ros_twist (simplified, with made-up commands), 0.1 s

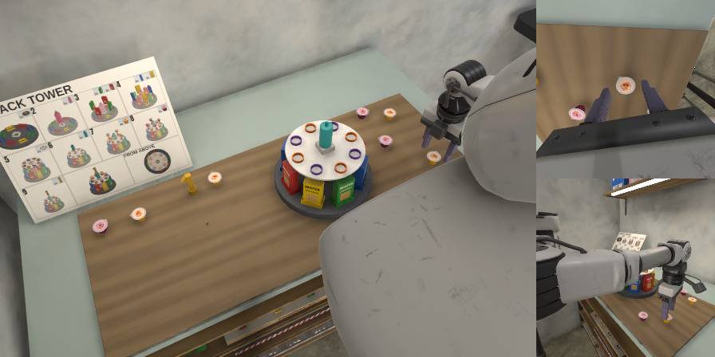R 564 -349 59, 0 0 -100, -97 -26 0, 54. Base. Camera 82 297 862, 58 -22 -78, -42 -91 -6

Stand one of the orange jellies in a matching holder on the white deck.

twist: {linear: {x: -0.002, y: 0.005, z: -0.067}, angular: {x: 0.00, y: 0.00, z: 0.00}}
gripper: {position: 0.054}
cmd_vel: {linear: {x: 0.000, y: 0.000}, angular: {z: 0.00}}
